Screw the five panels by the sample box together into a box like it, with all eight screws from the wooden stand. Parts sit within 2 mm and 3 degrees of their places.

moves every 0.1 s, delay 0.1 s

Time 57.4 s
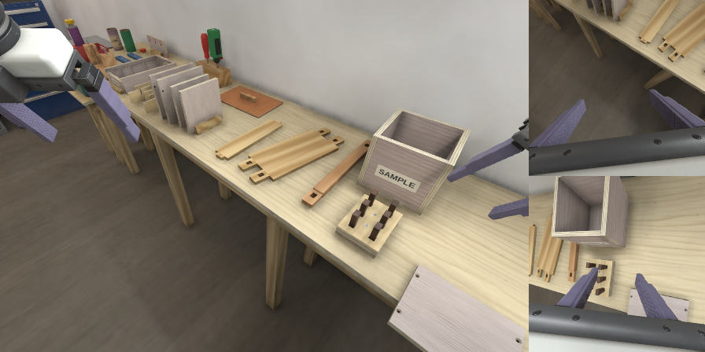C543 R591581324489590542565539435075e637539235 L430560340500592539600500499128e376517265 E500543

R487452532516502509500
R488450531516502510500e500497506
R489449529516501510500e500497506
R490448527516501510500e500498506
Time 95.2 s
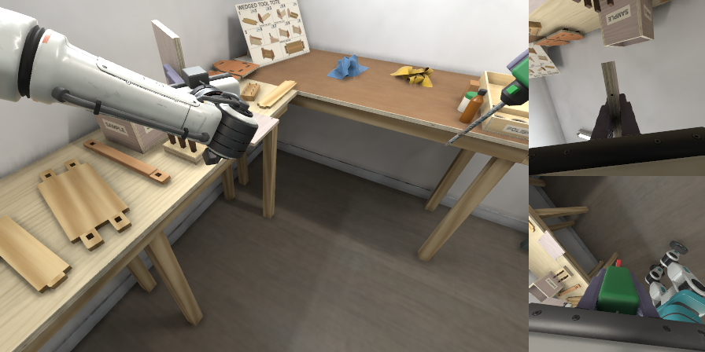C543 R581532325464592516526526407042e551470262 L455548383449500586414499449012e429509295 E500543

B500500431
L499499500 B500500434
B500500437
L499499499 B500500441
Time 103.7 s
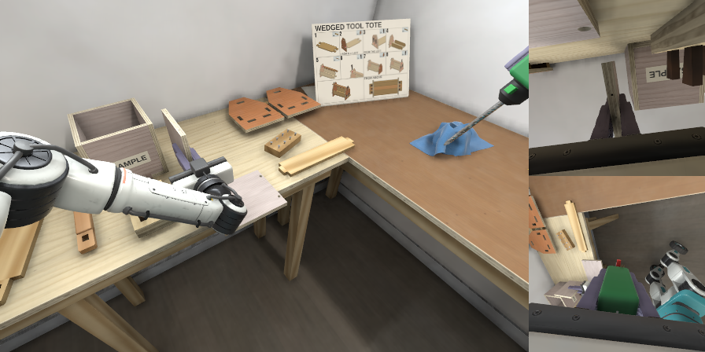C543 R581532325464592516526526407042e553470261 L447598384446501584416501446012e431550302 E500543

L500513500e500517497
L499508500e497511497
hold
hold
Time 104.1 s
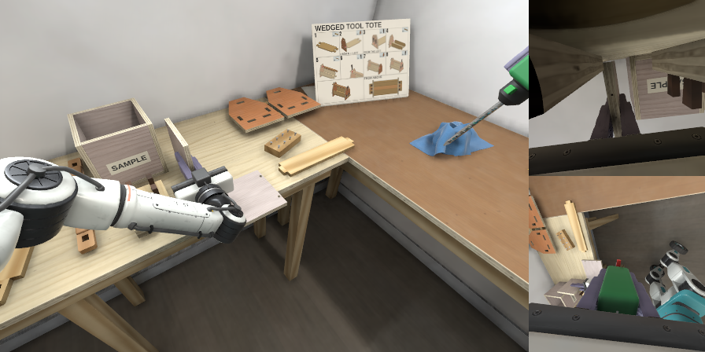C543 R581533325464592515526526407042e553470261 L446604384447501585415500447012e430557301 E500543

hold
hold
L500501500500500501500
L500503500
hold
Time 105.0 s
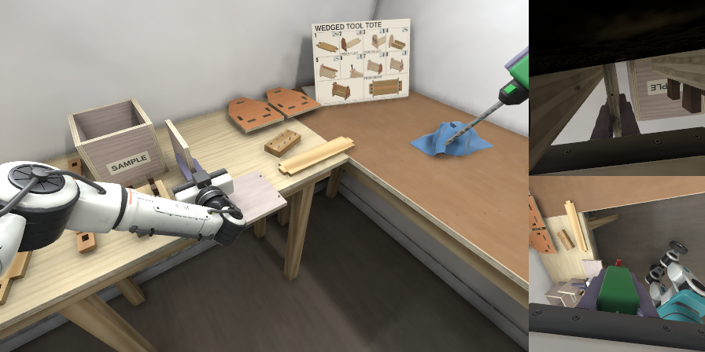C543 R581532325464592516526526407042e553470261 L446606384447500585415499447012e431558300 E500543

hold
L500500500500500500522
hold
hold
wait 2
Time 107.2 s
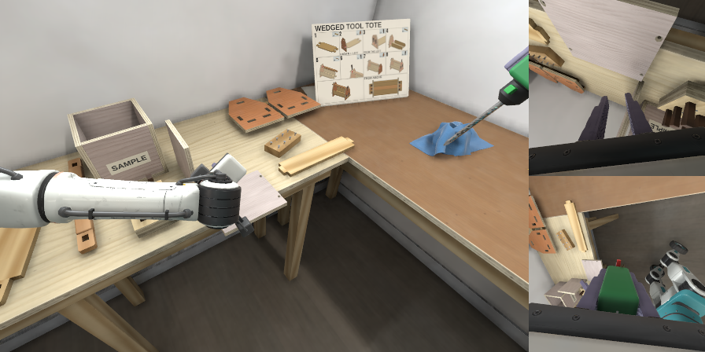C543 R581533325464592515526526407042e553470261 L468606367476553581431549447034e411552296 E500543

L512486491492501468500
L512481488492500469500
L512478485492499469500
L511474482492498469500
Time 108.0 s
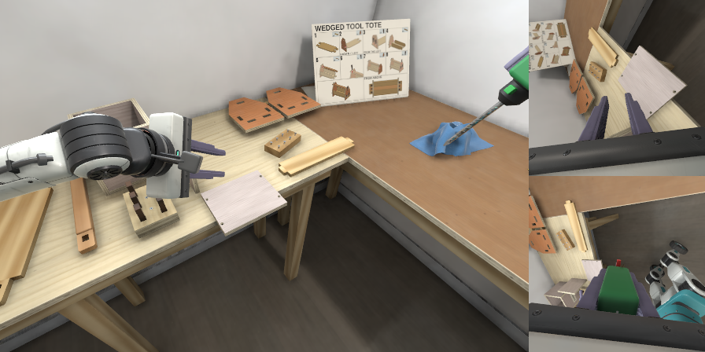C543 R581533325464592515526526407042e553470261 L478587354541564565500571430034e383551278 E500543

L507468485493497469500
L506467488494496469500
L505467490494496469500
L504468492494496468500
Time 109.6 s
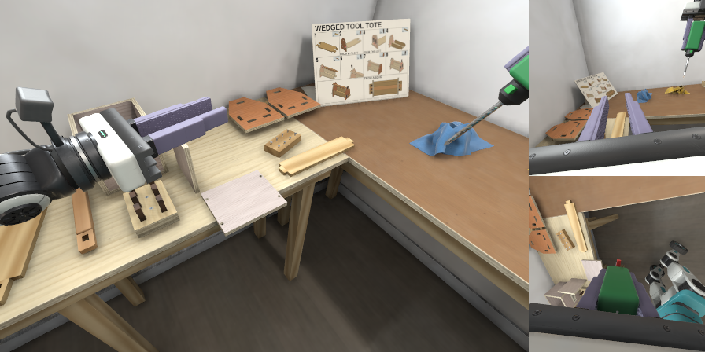C543 R581532325464592516526526407042e553470261 L483550343576500566566500424034e373566255 E500543

B500500509
B500500514
B500500518
B500500523
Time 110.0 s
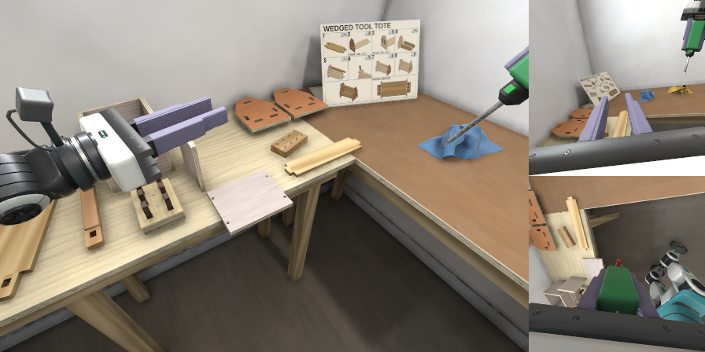C543 R581532325464592516526526407042e553470261 L482550343576500566566500424034e373566255 E500543

B500500528
R499499500 B500500532
L499500500 B500500536
B500500540
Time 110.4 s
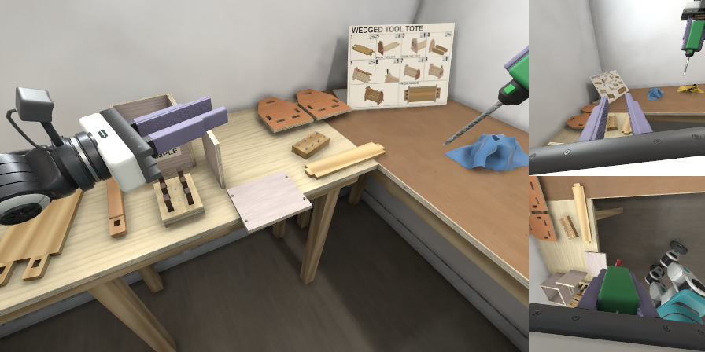C543 R581532325464592515526526407042e553470261 L482550343576500566566500424034e373566255 E500543

L499500500500499500500 B500500545
B500500549
L500500499 B500500552
B500500556
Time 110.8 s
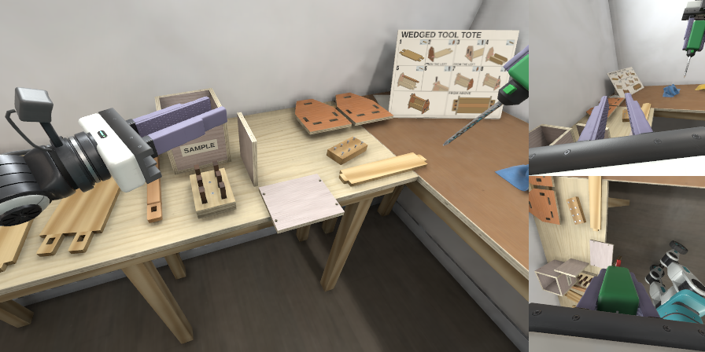C543 R581533326464592515526526407042e553470260 L482550343575500566566500425034e374567257 E500543

B500500560
R499499500 B500500563
L499500500 B500500566
B500500569
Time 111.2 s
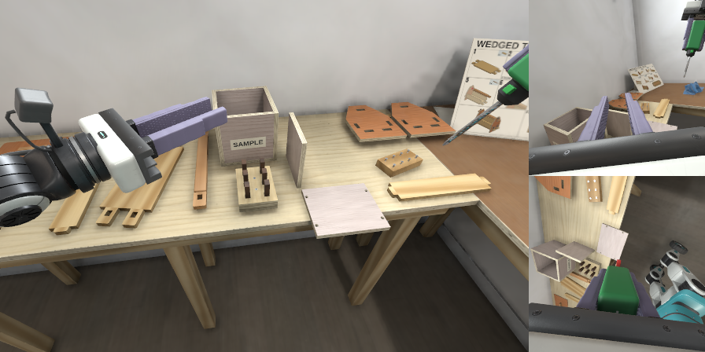C543 R581533326464592515526526407042e554470260 L482550343575500566566500425034e374567257 E500543

B500500571
B500500574
B500500576
B500500578
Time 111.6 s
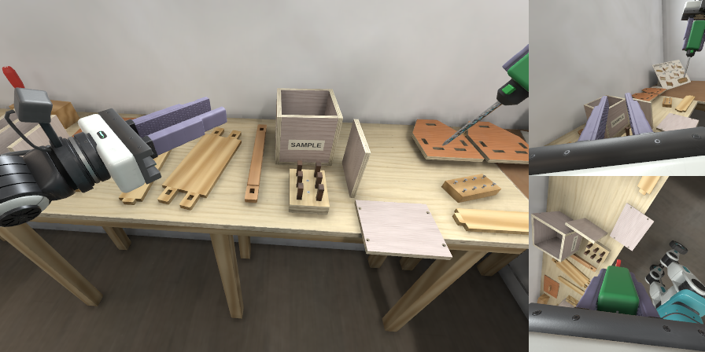C543 R580533326464592515526526407042e554470260 L482550343575500566566500425034e374567258 E500543

R500498500 B500500580
B500500582
B500500583
B500500584
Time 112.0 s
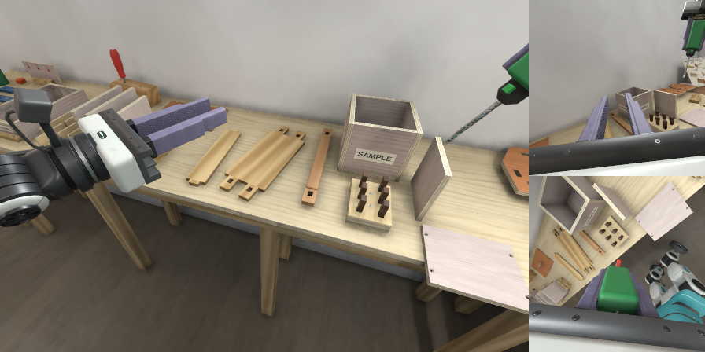C543 R581532326464592515526526407042e554470260 L482550343575500566566500425034e375567258 E500543

B500500584
B500500585
B500500585
B500500585
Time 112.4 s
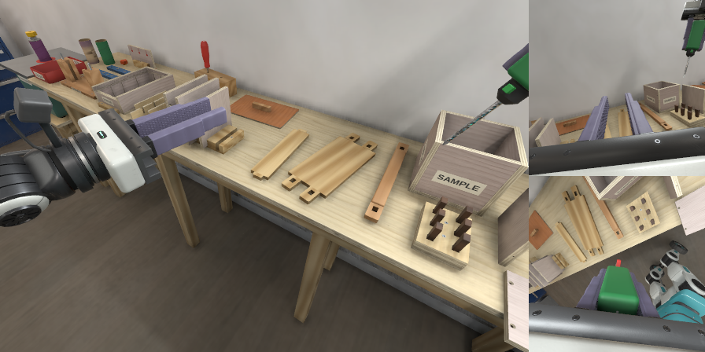C543 R581532326464592515526526407042e554470260 L482550343575500566566500425034e375567258 E500543

B500500585
B500500585
B500500584
B500500582
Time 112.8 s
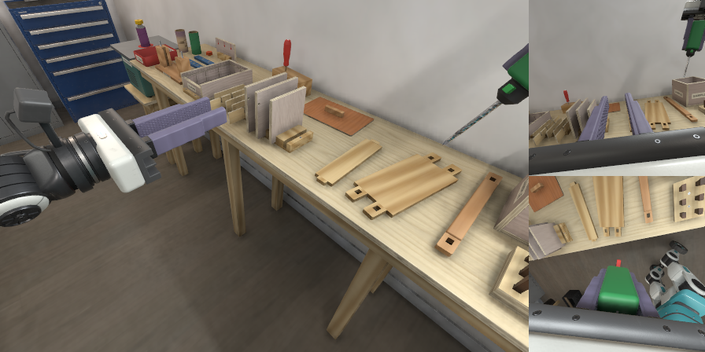C543 R581532326464592515526526407042e554470260 L482550343575500566566500425034e375567258 E500543

B500500581
B500500580
B500500578
B500500576
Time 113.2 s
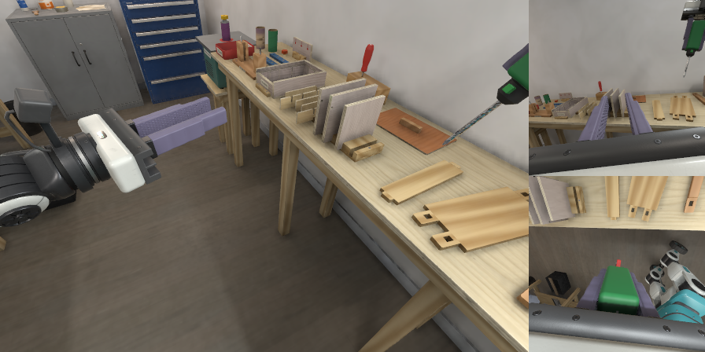C543 R581532326464592515526526407042e554470260 L482550343575500566566500425034e374567258 E500543

B500500574
B500500571
B500500568
B500500565
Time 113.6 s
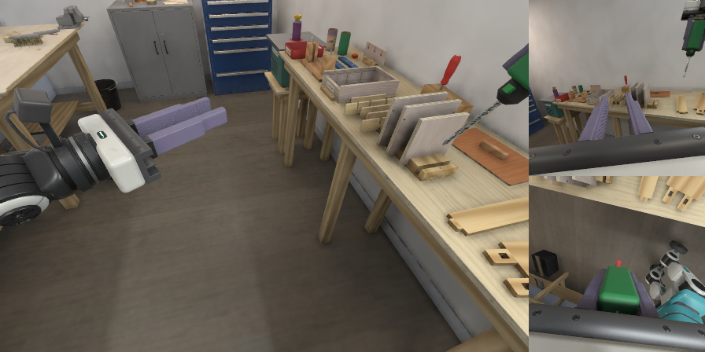C543 R581532326464592515526526407042e554470260 L482550343575500566566500425034e374567257 E500543

B500500562
B500500559
B500500556
B500500552
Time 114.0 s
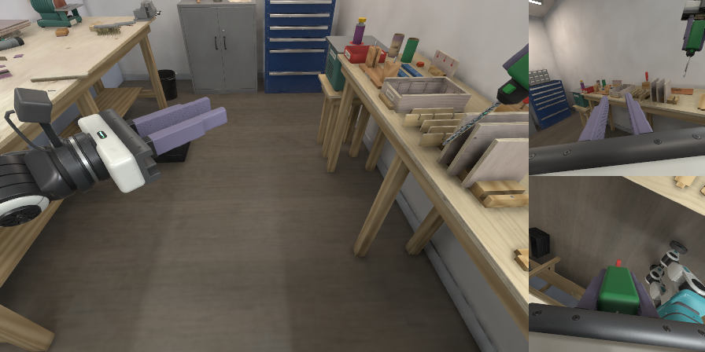C543 R581532326464592515526526407042e553470260 L482550343575500566566500425034e374567257 E500543

B500500548
R501499499 L501500500 B500500544
B500500540
B500500536
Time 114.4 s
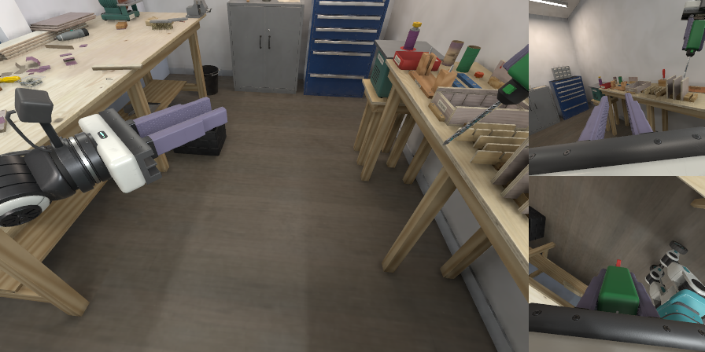C543 R581532326464592515526526407042e553470261 L482550343575500566566500425034e374567256 E500543

B500500531
B500500526
B500500522
B500500518
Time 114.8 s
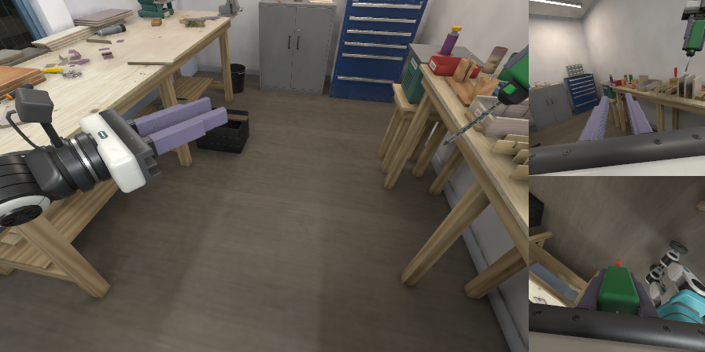C543 R581532326464592515526526407042e553470261 L482550343575500566566500425034e374567255 E500543

R501499499 L501500500 B500500513
B500500508
B500500504
hold
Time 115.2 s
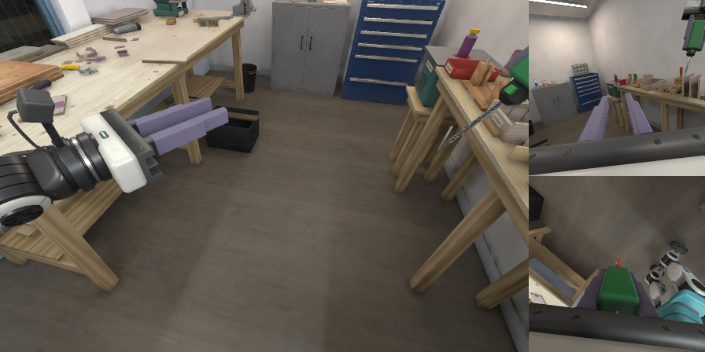C543 R581532325464592515526526407042e553470261 L483550343575500566566500425034e374567255 E500543

hold
R513497507501500493500
R528496516503500486500
R540494524505501480500
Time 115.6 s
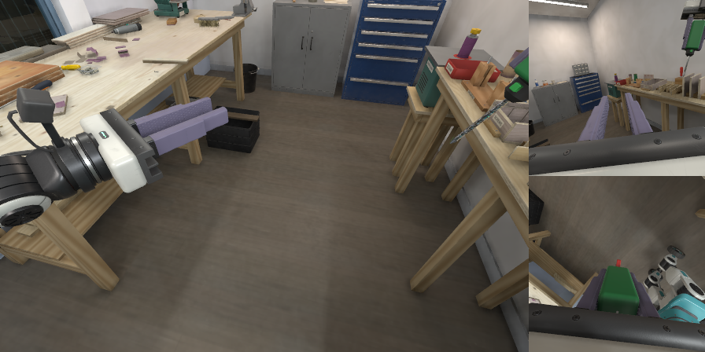C543 R585532328471594516528525407042e552470262 L483550343575500566566500425034e374567255 E500543

R548492529506501476500
R550488532506500473500
R550485534506499471500
R548482536507499471500
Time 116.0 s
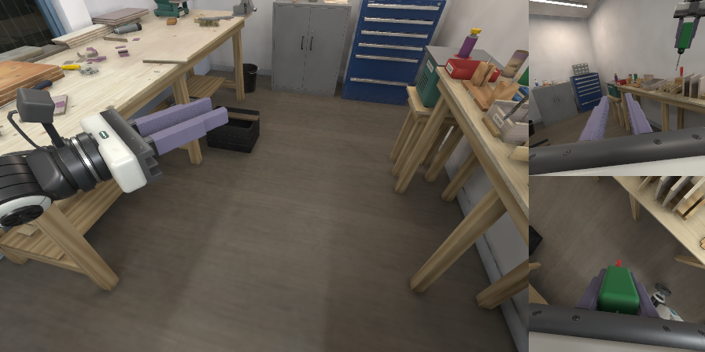C543 R606528340506597524536520409042e552474268 L483550343575500566566500425034e374567255 E500543

R546478537508498471500
R542473538508496470500
R537469540508495470500
R530464542508494471500
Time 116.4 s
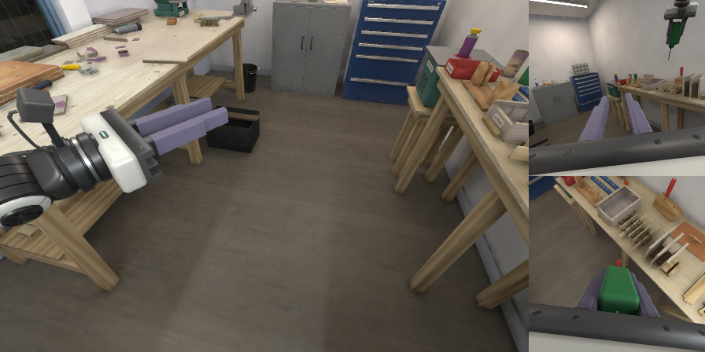C543 R625518356545583534547511412042e549481276 L483550343575500566566500425034e374567255 E500543

R523460542507493471500
R514458543507491471500
R504457545507490471500
R494457545507488471500
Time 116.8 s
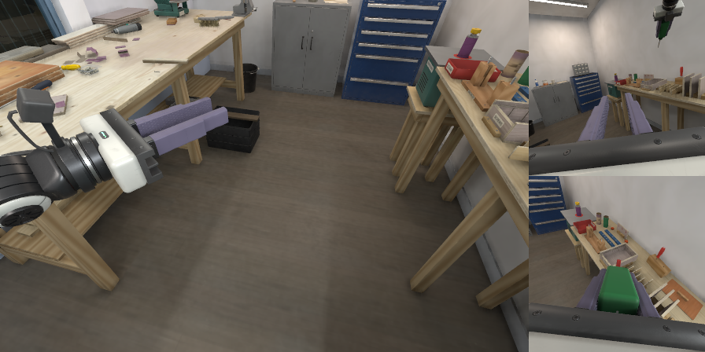C543 R634502375570554548558496419042e548488282 L483550343575500566566500425034e374567255 E500543

R486459545506487472500
R477462544505487474500e494511506
R470466542505486476500e496507504
R465469540505486478500e497509505
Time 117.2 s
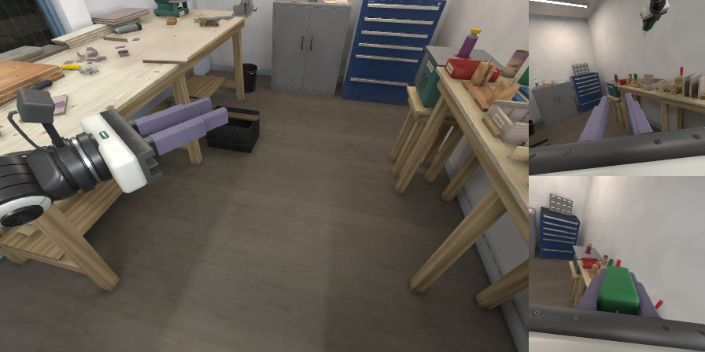C543 R627485395574519565568476430042e545494287 L483550343575500566566500425034e374567254 E500543

R463472538504486479500e501511507
R464473536503487480500e506511508
R467476532503488482500e511512510
R474481524502490486500
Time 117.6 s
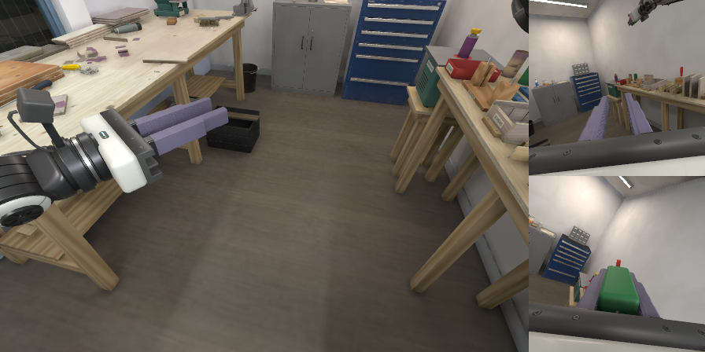C543 R613475410563497578570460441042e546499290 L483550343575500566566500425034e374567254 E500543

R483488516502493490500
R492493507501497495500
R498497502
hold
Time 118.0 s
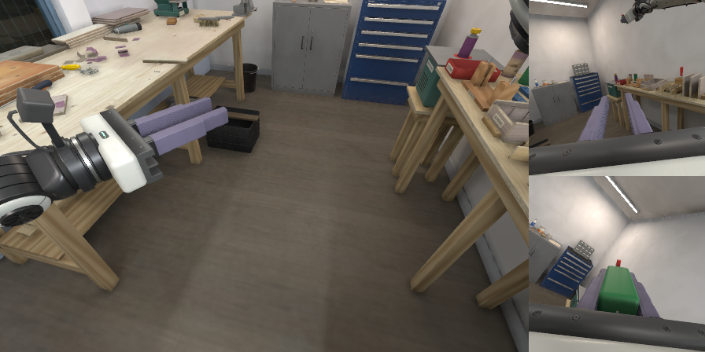C543 R605469418553486583569450448042e550503293 L483550343575500566566500425034e374567254 E500543

hold
R498492502505494497500
R494484505509487494500
R490481507511481493500
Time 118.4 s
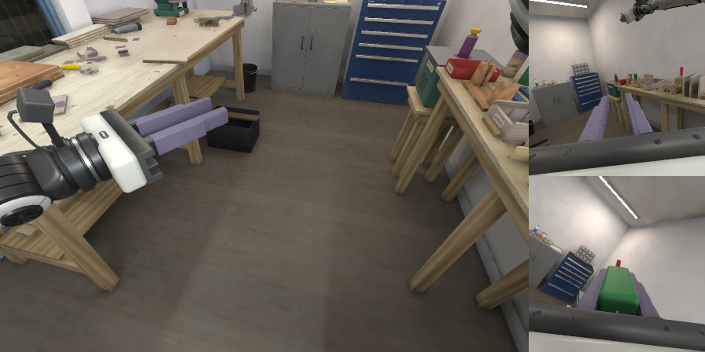C543 R605467419547480586571450450042e550503293 L483550343575500566566500425034e374567255 E500543

R488483507512478494500e514507506
R500500506508480504500e520505505
R515519505502483516500e525495499
R529527501498490525500
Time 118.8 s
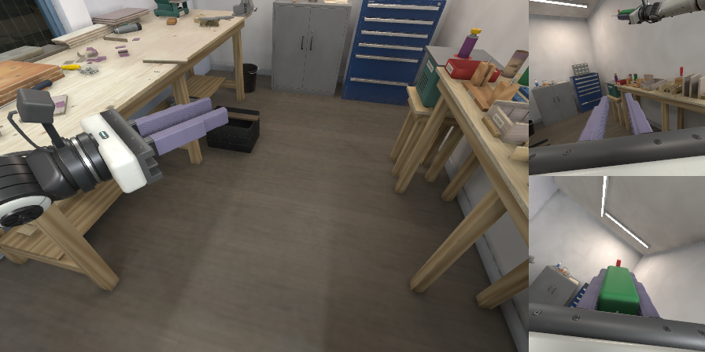C543 R603465422521468592584457466042e555504294 L483550343575500566566500425034e374567254 E500543

R536530498494496529500
R540531496494501530500e517491495
R543530493495504529500e514496496
R545529489497506529500e514495496
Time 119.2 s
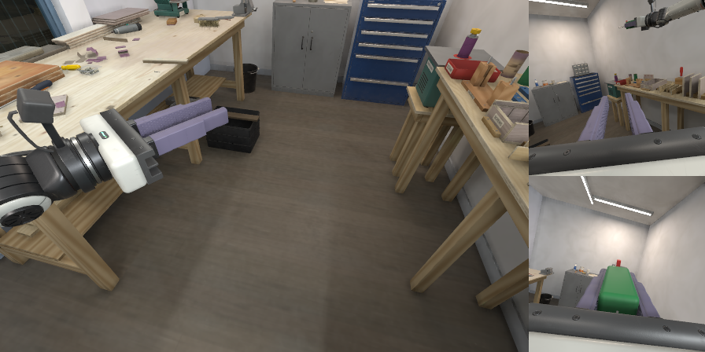C543 R617477421526481595596490472042e565500292 L483550343575500566566500425034e374567255 E500543

R545525486499508528500e516492493
R540520485500509523500e515493493
R535516485501509519500e516492492
R530514486502508516500e518491490
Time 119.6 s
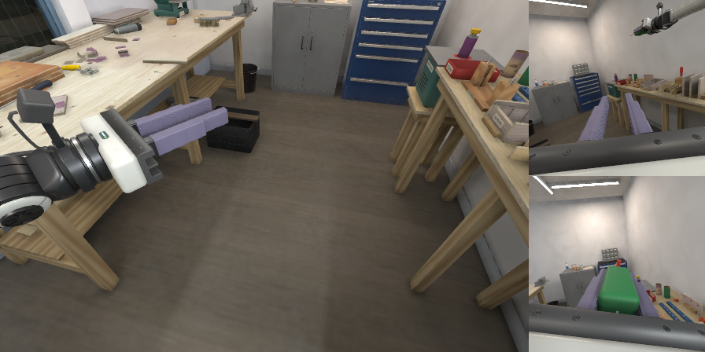C543 R637488416541497591588527462042e571497290 L483550343575500566566500425034e373567255 E500543

R520508489502506511500e508496496
R512505492501504507500e495503503
R508503495501503505500e490507506
R509503495501504505500
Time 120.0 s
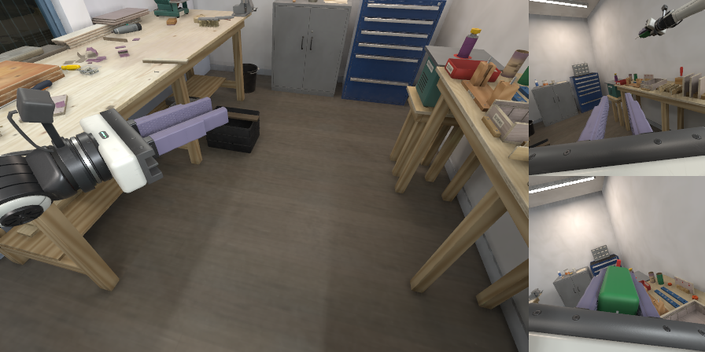C543 R646492411549503587578543455042e575496288 L483550343575500566566500425034e373567255 E500543

R509503495501504505500
R509503495501503505500
R508502495501503504500
R510502494501503504500
